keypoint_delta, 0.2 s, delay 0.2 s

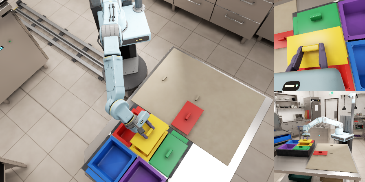R -10 931 239, 61 65 -45, -60 0 -80, 43. Camera 1081, -5 89 45, 100 6 0

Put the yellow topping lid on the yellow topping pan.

R499504489495499492505499506
